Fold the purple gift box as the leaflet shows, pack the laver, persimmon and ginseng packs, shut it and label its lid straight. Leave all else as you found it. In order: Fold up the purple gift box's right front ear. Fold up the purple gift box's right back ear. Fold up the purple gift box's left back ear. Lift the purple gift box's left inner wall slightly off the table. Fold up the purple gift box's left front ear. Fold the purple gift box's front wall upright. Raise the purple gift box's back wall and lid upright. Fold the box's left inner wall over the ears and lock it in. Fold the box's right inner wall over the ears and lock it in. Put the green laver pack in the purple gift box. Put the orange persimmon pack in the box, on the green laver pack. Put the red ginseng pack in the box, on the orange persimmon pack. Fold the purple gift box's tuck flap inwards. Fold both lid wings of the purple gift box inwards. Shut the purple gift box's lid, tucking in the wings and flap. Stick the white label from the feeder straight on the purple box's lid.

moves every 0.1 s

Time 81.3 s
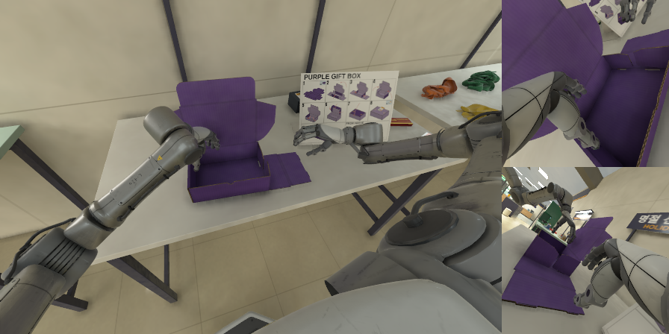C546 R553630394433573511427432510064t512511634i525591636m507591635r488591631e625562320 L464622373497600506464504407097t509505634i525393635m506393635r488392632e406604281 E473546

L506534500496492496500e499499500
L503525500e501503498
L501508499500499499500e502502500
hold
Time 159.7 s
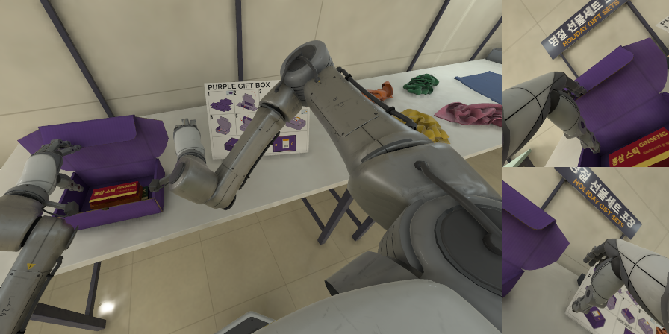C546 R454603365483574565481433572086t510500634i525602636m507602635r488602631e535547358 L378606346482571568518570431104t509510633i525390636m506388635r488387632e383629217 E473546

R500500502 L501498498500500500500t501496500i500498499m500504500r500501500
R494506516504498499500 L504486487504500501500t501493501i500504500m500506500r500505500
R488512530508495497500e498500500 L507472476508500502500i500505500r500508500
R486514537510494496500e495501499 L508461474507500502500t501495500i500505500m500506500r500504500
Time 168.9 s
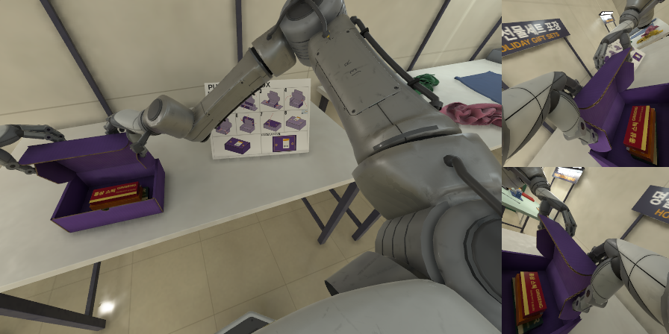C546 R412597360457589517421454541083t511501634i525600636m506601635r488600632e531524353 L364597348529589536452546425080t511497634i525402636m506400635r489403632e352541229 E473546

R507522478507500502500e492520504 L508520479507500502500t499500500i500501500
R507524480508500503500e489524503 L507524480509500502500t499500500
R506525482509500503500 L506525482510501502500t499501500i501500500
R506525485508500502500 L504524485508500502500t499500500
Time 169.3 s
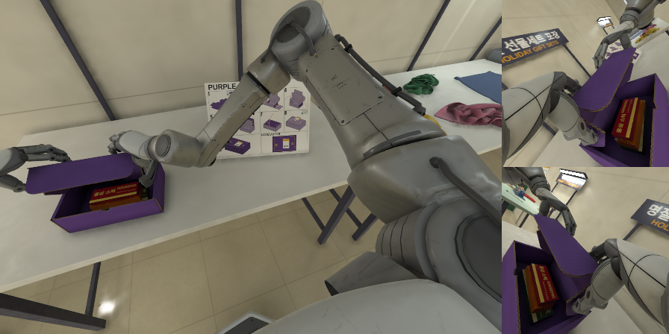C546 R414608351454584528423446535087t510499633i525602636m507602635r488602631e527532354 L367608339526584547450554432081t511498634i525402636m506401635r488405632e350551218 E473546

R506522489505501501500t500502500 L502522488505499501500t499500500
R507515493498502500500e496511501 L500516491499498499500t499500500m500499500
R508507497490503497500 L497508494490497498500t499500500
R508501500484504496500 L495501496484495496500
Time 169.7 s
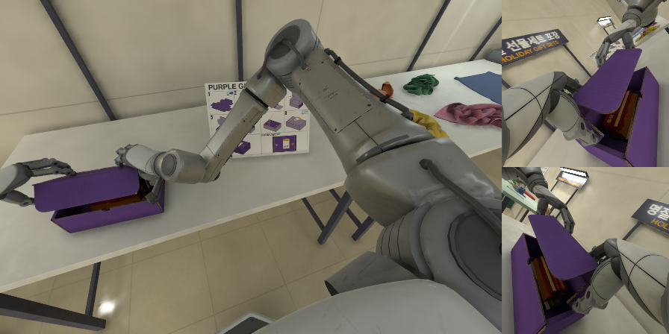C546 R417615348455585528424448538086t510500633i525602635m507602635r488602631e527537355 L366615335525585546452553430084t510500634i526399635m506400635r488405632e350554215 E473546

R509498501482505495500 L495498497482495496500t500498500i499503500
R509496500483507495500e505484498 L494497496482494496500t500500499i499500500m500498500r500492500
R509495497485509495500i500498500e498479495 L495495494484491497500
R509493494487512495500t500499500 L496493491486488498500
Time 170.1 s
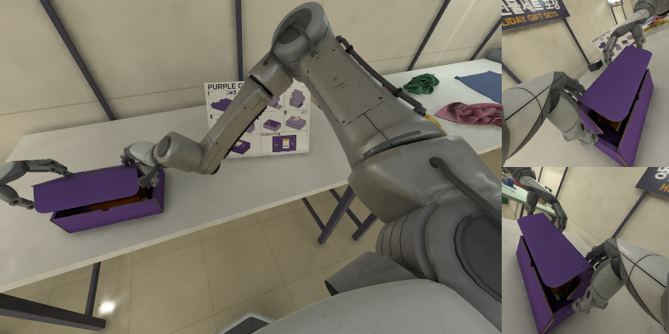C546 R420615348462592511425463554086t510501633i525604635m507602635r488602631e529531354 L364615333527592528461538416085t511499634i525397635m506399635r488401632e350542219 E473546

R509491491488514495500 L498490489487486499500t500501500
R508490491489514495500 L500489489487486499500i500503501
R508490492489514495500i500497501 L500489489487486499500
R508490492489515495500e488474488 L501490490488486498500i500503501
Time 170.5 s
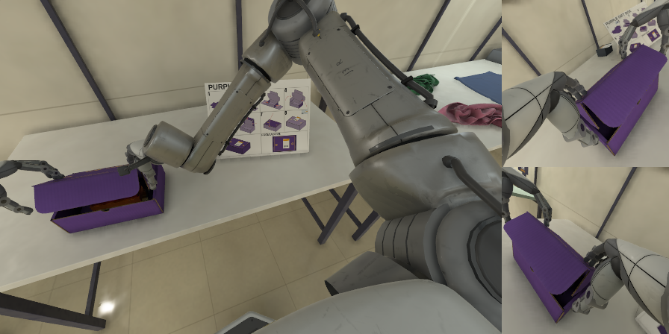C546 R423612344470595500436479574087t510500633i525603635m507602635r488602631e526521351 L363611328525595516481521404087t510500634i525397635m506398635r488397632e353529219 E473546

R508490491489515494500i500497500 L500490490488486498500
R506492493492511495500 L500492491490489499500i500503500
R504496496 L500495495m500501500
L501498499498499501500
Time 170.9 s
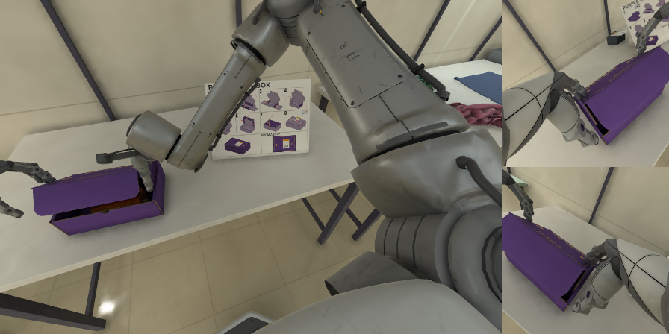C546 R426609341475597492450494586086t510500633i525600635m507603635r488602631e523513347 L362608324526596506499506400085t510500634i525399636m506397635r488397632e356519221 E473546

R501499500500500500500
Ri499500501
R494499496500501498500 L510499500498498502500i499500500e502497506
R481499489499504494500 L526499500496496504500e508485513
